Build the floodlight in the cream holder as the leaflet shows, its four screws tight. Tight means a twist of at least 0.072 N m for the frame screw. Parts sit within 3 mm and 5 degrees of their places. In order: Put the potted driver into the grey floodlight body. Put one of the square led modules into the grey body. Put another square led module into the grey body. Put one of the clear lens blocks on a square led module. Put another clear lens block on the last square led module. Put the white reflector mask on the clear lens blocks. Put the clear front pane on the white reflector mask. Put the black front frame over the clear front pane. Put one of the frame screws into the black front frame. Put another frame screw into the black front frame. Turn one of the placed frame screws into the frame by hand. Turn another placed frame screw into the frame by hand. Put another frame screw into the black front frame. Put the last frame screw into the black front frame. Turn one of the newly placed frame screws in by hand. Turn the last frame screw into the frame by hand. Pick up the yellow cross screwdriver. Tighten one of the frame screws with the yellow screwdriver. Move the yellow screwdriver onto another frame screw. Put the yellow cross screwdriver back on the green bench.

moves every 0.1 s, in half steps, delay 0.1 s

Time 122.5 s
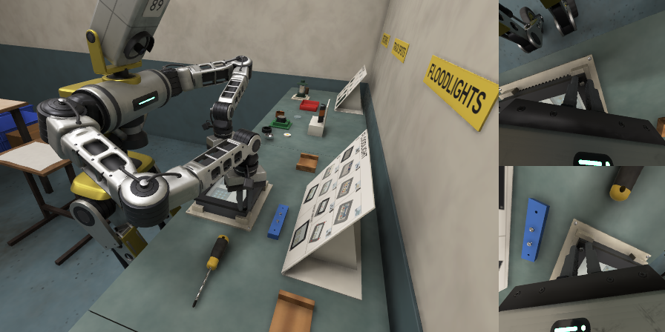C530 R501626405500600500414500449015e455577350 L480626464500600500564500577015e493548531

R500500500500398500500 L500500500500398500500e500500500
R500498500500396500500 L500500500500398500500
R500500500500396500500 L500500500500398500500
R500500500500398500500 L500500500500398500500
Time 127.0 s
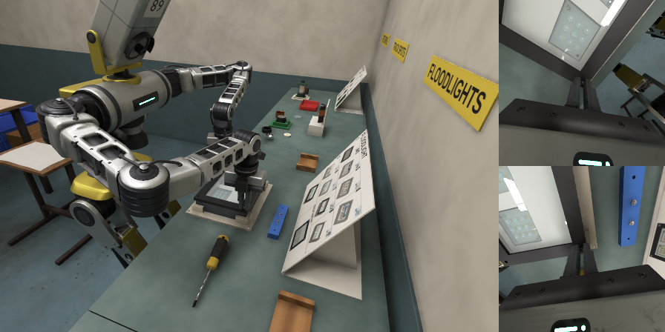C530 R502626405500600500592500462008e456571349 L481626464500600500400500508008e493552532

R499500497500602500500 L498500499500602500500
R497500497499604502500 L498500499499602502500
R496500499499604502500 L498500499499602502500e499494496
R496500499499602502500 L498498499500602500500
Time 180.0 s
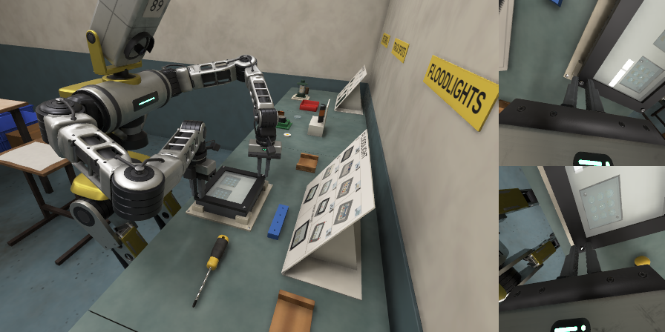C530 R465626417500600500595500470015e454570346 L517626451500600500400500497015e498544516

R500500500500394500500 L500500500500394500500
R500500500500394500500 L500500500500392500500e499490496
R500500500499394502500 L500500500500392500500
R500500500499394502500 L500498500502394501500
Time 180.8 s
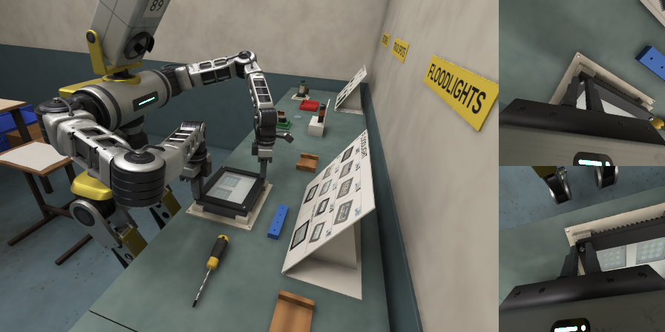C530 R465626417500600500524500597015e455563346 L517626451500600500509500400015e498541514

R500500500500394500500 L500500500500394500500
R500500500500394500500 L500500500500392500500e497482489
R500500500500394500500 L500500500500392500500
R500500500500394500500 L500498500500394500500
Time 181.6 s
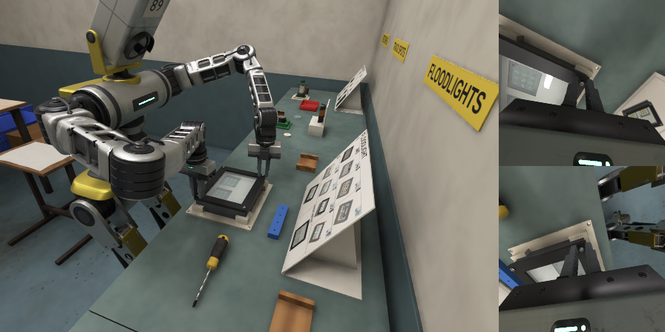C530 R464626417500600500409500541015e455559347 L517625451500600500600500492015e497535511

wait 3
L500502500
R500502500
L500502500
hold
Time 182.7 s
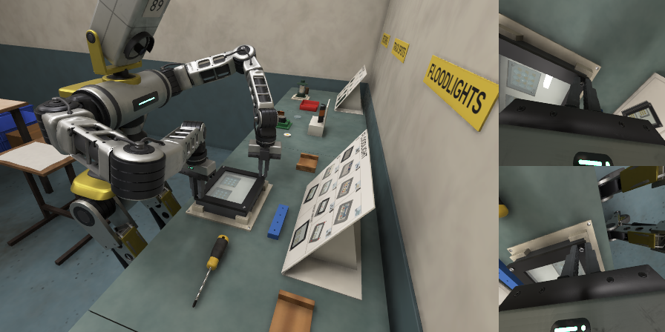C530 R465626417500600500409500541008e455560347 L518626451500600500600500492008e497536511

hold
R500500500500506500500 L498500499500506500500
R500500500500544500500 L498500499500544500500
R500500500500586500500 L498500499500586500500
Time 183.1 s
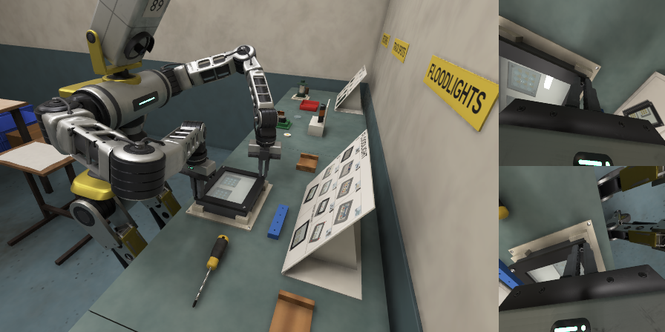C530 R465626417500600500412500547008e455560347 L518626451500600500599500485008e497536511

R500500500500602500500 L498500499500604500500
R500500500500604500500 L498500499500608500500
R500500500500606500500 L497500501499608502500e501506504
R500500500500606500500 L497500501499608502500
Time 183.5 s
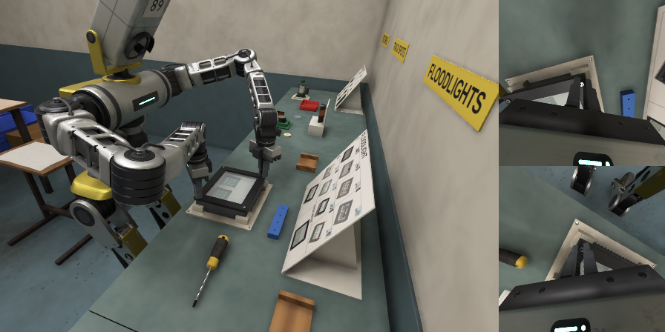C530 R465626417500600500470500595008e455562346 L518626451500600500560500420008e498539513

R500500500500606500500e499504497 L497500501502608501500
R500500500500606500500 L497500501502608501500
R500500500500606500500 L497500501500608500500
R500500500500606500500 L497498501500608500500
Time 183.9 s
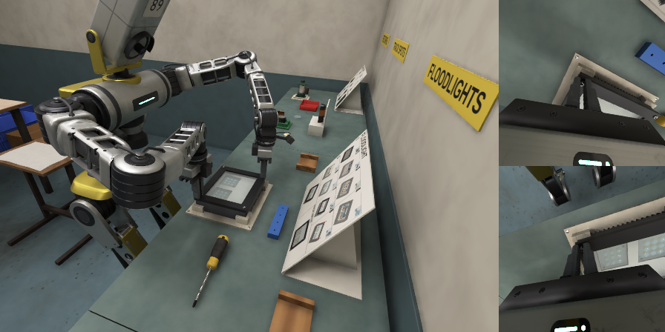C530 R465626417500600500549500587008e455564346 L518626451500600500483500402008e498540514

R500500500500606500500 L497498501502606501500
R500498500500606500500 L497498501501606503500
R500498500500606500500 L497498503499608502500e500508506
R500498500500606500500 L497498503500608500500
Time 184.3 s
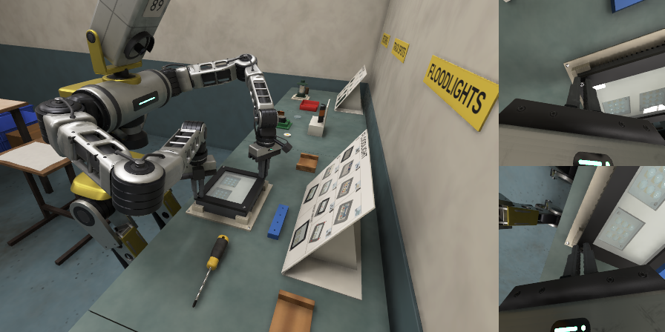C530 R465626417500600500597500525008e454567346 L518626451500600500417500445008e498543515

R498498499498606499500 L497498503500608500500
R498498499498606499500 L497498501502608501500
R498498499500606500500 L499498502502608501500e500502500
R498498499500606500500 L499498502502608501500
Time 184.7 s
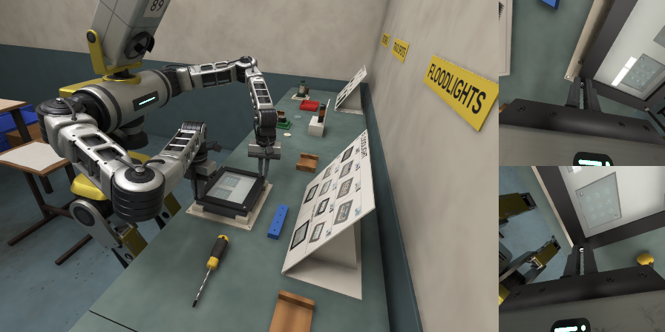C530 R465626417500600500585500447008e453571346 L518626451500600500403500523008e498545516

R498498499500606500500e497508501 L499498502500608500500
R498498499500606500500 L499498502500606500500
R497498501500606500500 L499498502500606500500
R497498501500606500500 L499498502500606500500
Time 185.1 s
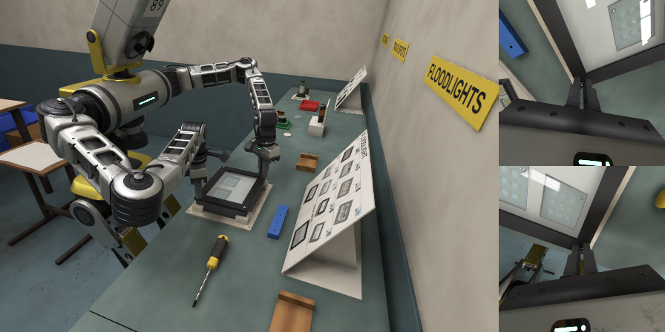C530 R465626417500600500519500402008e453574346 L517626451500600500451500587008e498546516

R497498501500606500500 L499498502500606500500e500502500
R497498501499606502500 L500498500500606500500
R497498501499606502500 L500498500500608500500
R497498501500606500500 L500498500500608500500
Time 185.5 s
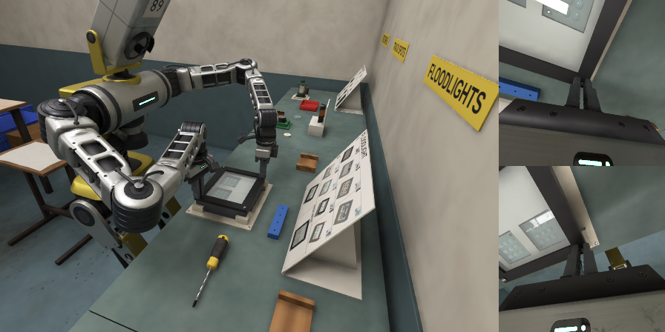C530 R465626417500600500442500419008e452578347 L517626451500600500530500596008e498548517

R497498501500604500500 L500498500500606500500e500500500
R497498501500598500500 L500498500500598500500
R498498499500562500500 L500498500500562500500
hold
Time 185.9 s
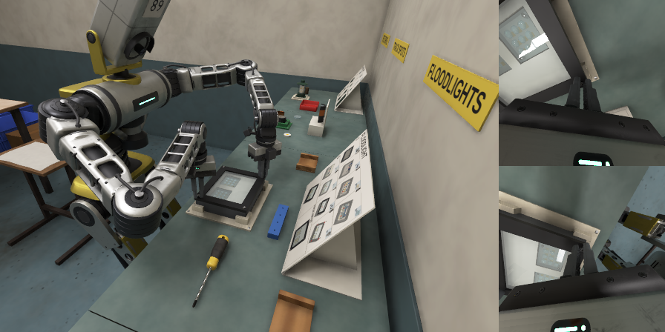C530 R465626417500600500402500480008e451583348 L517626451500600500587500550008e498549517

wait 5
L498496499
hold
hold
R500498500500500500510 L498496499500502500510
R500498500500500500507 L498496499500502500507
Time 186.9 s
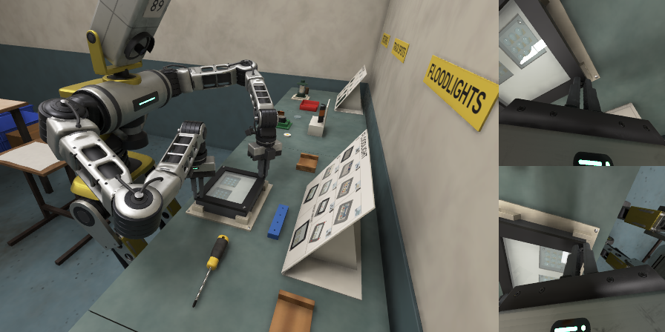C530 R465626417500600500401500483008e450583348 L517626451500600500588500547008e498549517

L500498500
hold
R500500500500476500500 L500502500500474500500
R500500500500432500500e506480496 L500500500500432500500
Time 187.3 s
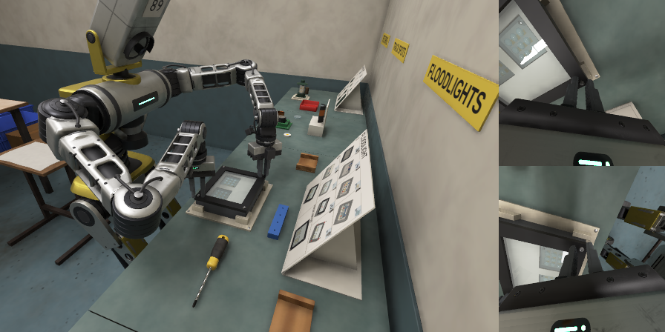C530 R465626417500600500401500483018e450583348 L517625451500600500589500546015e498549517

R500500500500404500500 L500500500500404500500
R500500500499396502500 L500500500500394500500e500488494
R500500500499394502500 L500500500500392500500
R500500500500392500500 L500500500500392500500
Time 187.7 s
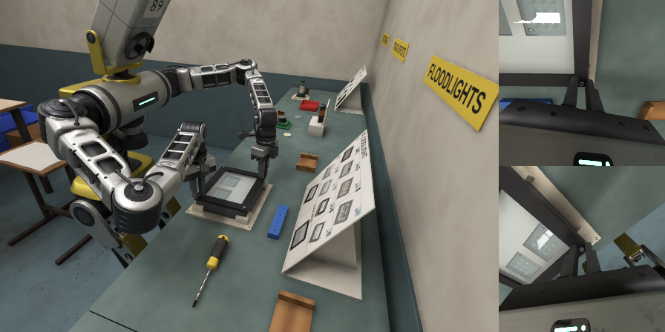C530 R465626417500600500431500427015e452579347 L517626451500600500543500590015e498548517

R500500500500392500500 L499500502500394500500
R500500500500394500500 L500500500500394500500
R500500500500394500500 L500500500500392500500
R500498500502394501500 L500500500500392500500e500488494
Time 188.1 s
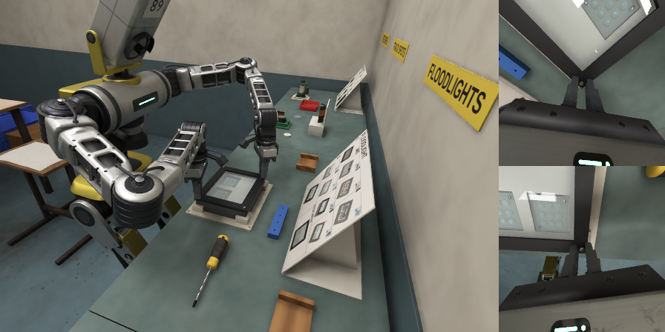C530 R465626417500600499506499400015e453575347 L517626451500600500463500593015e498547517

R500500500502394501500 L500500500500394500500
R500500500500394500500 L500498500500394500500
R500500500500394500500 L500500500500394500500
R500500500500394500500 L500500500500392500500
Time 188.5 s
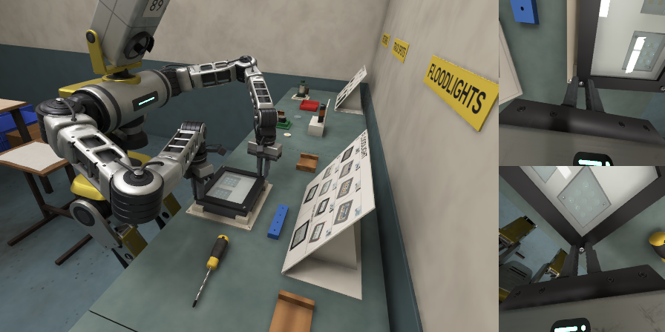C530 R465626417500600500577500436015e453572346 L517626451500600500407500536015e498545516

R500500500500394500500 L500500500500392500500e500490494
R500500500500392500500 L500500500500394500500
R500500500500392500500 L500500500500394500500
R500500500500394500500 L500500500502394501500
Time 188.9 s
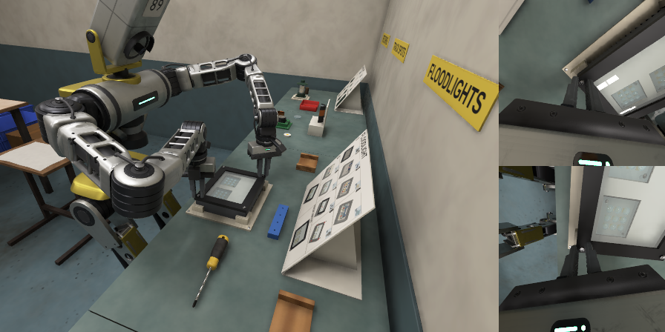C530 R465626417500600500599500512015e454568346 L517626451500600500410500457015e498543515

R500500500500394500500e504480501 L500500500502394501500e499488491
R500498500500394500500 L500500500501392498500
R500498500500394500500 L500500500501392498500
R500500500500394500500 L500498500500394500500
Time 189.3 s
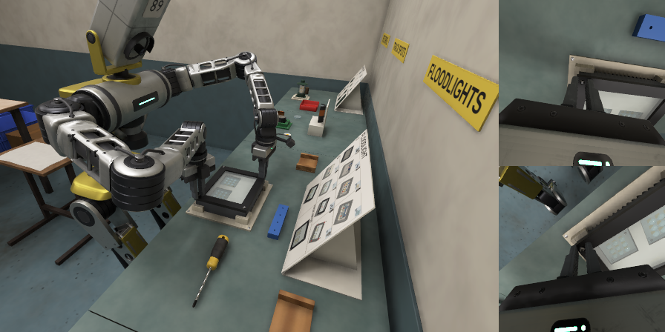C530 R465626417500600500559500581015e455565346 L517626451500600500470500405015e498541514

R500500500500394500500 L500500500500394500500
R500500500500394500500 L500500500500392500500e499484491
R500500500500392500500 L500500500500392500500
R500500500500392500500 L500500500500394500500
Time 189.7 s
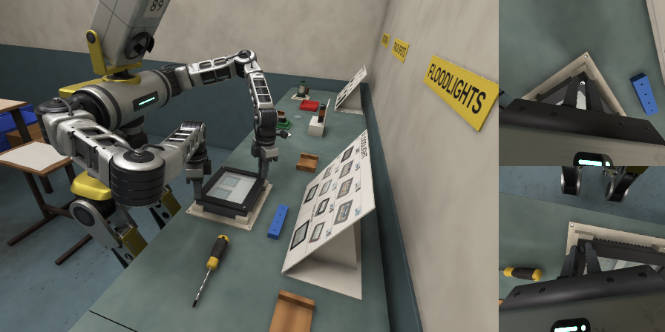C530 R465626417500600500472500596015e455562346 L517625451500600500558500419015e497538513

R500500500500394500500 L500500500500394500500
R500500500498394499500 L500500500500394500500
R500500500498418499500 L500500500500418500500
R500500500500462500500 L500500500500460500500e498490493
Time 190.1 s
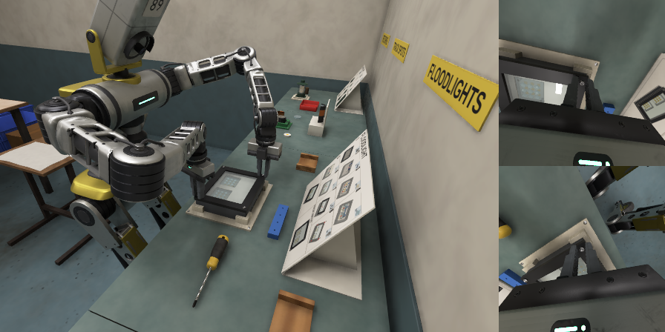C530 R465626417500600500416500554015e455560347 L517626451500600500597500476015e497537512

R500500500
R500500500500500500500
hold
hold
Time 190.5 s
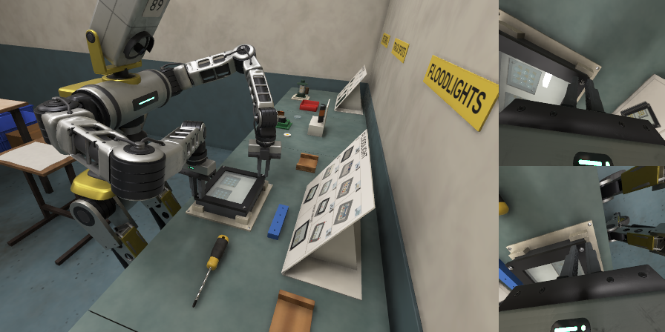C530 R465626417500600500408500539015e455560347 L517626451500600500600500494015e497535511

hold
L500502500
hold
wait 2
R500500500500500500485 L500500500500500500485
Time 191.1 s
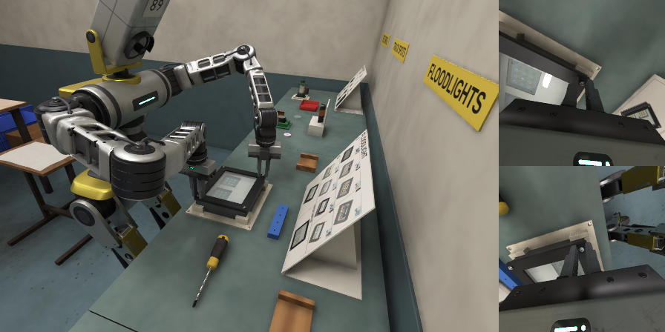C530 R465626417500600500408500539015e455560347 L517626451500600500600500494015e497535511

hold
hold
hold
R500500500500524500500 L499500502500524500500
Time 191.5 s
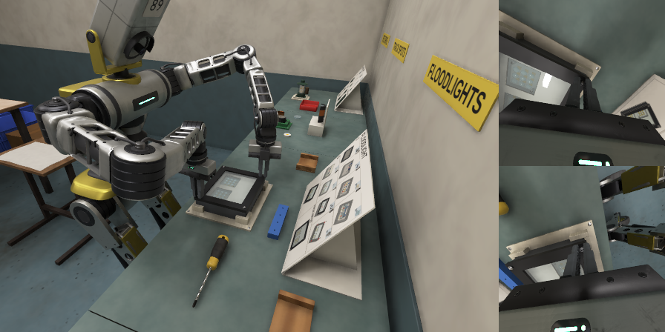C530 R465626417500600500408500539008e455560347 L518626451500600500600500494008e497535511

R500500500500568500500 L499500502500568500500
R500500500500596500500e500502500 L499500502500598500500
R500500500500604500500 L499500502502606501500
R500500500500606500500 L497500501502606501500
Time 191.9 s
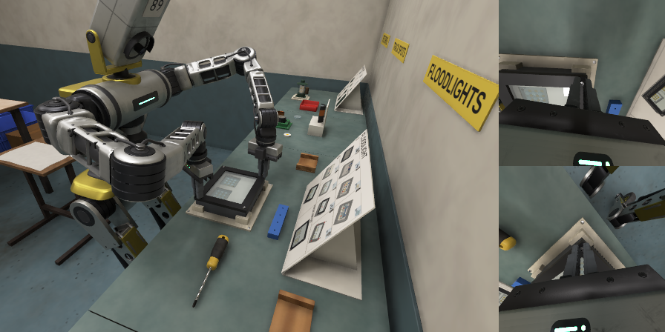C530 R465626417500600500441500581008e455560347 L518626451500600500582500443008e497537512

R500500500500608500500 L497500501500608500500
R500500500500606500500 L497500501500608500500e501508504
R500500500500606500500 L497500501500606500500
R500500500500606500500 L497500501499608502500
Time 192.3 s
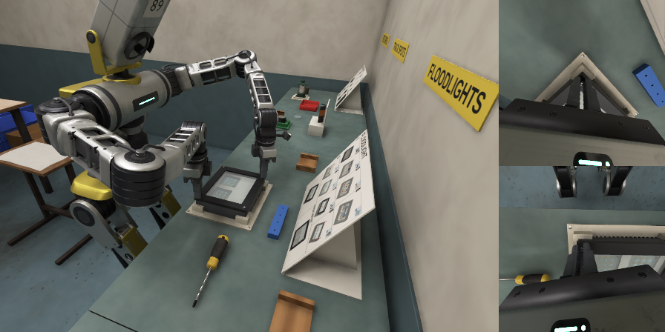C530 R465626417500600500518500598008e455563346 L518626451501600500515500401008e498540514

R500500500500606500500 L497500501501608503500
R500500500500608500500 L497500501502606501500
R500500500501608498500 L497500501500606500500e500506506
R500500500501606498500 L499500502500608500500
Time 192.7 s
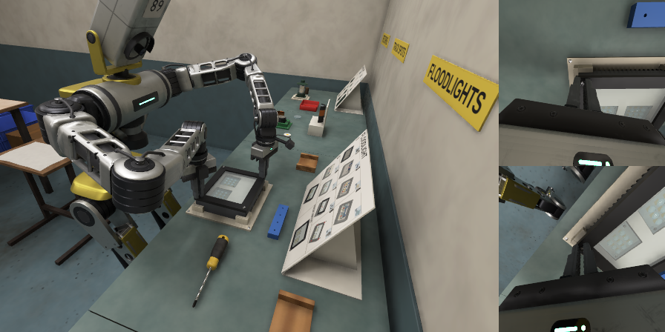C530 R465626417500600500584500554008e454566346 L518626451500600500438500422008e498543515

R500500500500606500500 L499500502499608502500
R500500500500606500500 L499500502501608503500e501508504
R500498500500606500500 L499500502500608500500
R500498500500606500500e498508499 L499500502500606500500
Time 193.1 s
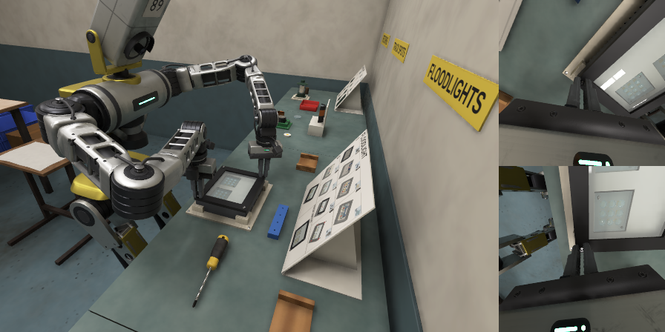C530 R465626417500600500597500476008e454570346 L518626451500600500400500493008e498545516

R500498500500606500500 L499500502500606500500
R500498500500606500500 L499500502500608500500e500502500
R500498500500608500500 L499500502500608500500
R498498499500608500500 L499500502500606500500
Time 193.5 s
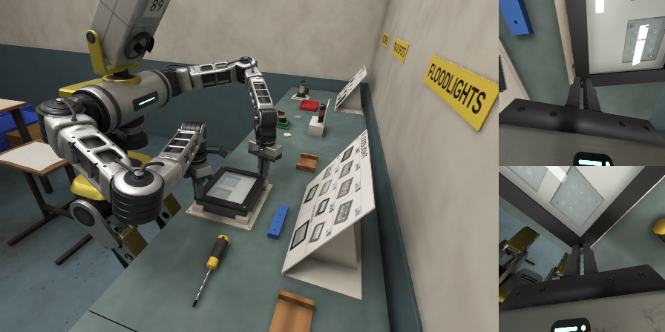C530 R465626417500600500549500413008e453572346 L518626451500600500427500568008e498546516

R498498499500606500500 L499500502500606500500
R500498500500606500500 L499498502500606500500
R500498500500606500500 L499498502500606500500e501500498
R498498499500606500500 L499498502500608500500
